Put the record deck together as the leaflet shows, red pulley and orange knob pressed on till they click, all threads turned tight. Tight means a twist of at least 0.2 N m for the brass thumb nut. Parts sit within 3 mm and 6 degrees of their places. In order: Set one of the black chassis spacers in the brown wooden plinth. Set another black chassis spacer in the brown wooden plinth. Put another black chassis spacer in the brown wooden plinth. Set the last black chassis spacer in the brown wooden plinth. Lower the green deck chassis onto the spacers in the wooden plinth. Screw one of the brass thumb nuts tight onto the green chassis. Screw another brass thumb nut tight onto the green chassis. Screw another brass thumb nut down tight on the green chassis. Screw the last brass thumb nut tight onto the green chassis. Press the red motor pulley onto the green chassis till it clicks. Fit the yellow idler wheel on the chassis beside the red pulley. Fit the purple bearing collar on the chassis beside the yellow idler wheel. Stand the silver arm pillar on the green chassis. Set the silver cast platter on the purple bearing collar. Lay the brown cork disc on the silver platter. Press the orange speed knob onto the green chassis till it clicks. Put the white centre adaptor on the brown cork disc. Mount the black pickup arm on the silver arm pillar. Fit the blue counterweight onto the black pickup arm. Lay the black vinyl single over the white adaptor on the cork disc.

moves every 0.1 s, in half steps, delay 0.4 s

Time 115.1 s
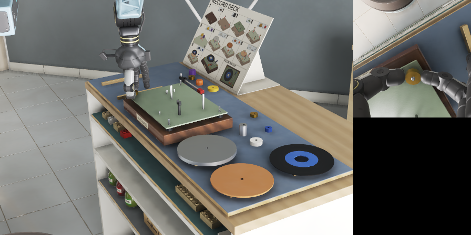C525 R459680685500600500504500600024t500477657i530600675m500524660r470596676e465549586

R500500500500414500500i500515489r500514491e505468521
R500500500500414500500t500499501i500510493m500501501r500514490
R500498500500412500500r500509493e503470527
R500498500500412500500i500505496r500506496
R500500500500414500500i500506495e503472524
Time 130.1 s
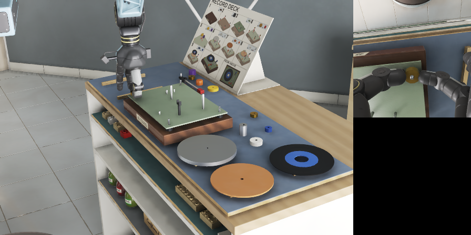C525 R460680685500600500471500596018t500478657i530595676m500519659r470594676e466545589

hold
R500500500500504500500t500520488i500501499m500468479r500502500
R500500500500514500500t500524485m500463473
R500500500500524500500t500525484m500462471r500500501
R500500500500530500500
R500500500500492500500i500499500m500461472e500498500
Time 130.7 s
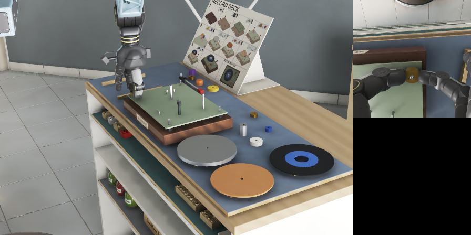C525 R460680685500600500466500594018t500478657i530595676m500519659r470594676e466544590

hold
hold
hold
hold
R500500500500516500500
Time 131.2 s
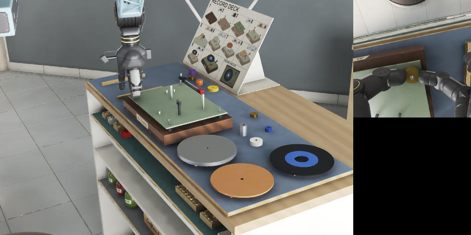C525 R460680685500600499475501597017t500479657i530595676m500519659r470595677e466545590

R500500500500532500500
R500500500500538500500e496518488
R500500500500500500500
hold
hold
